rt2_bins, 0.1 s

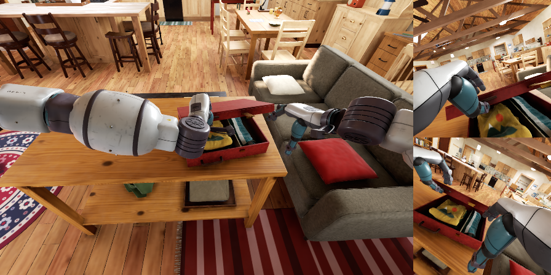R 643 -258 1023, 22 20 -96, 94 21 26, 119, tips 22 -14 152, 30 130 154, 6 130 155. L 736 -8 1034, 60 -22 -77, -80 -20 -56, 34, tips 22 -31 153, 30 -85 155, 6 -86 155. Base. Head 0 45. Camera 195 0 1450, 71 0 -71, 0 -100 0

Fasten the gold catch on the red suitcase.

0 128 128 128 128 128 128 0 128 128 128 128 128 128 128 128 128 124 127 120 129 123 128 186 128 128 128 128 128 128 128 128 128 128 128 128 128 128
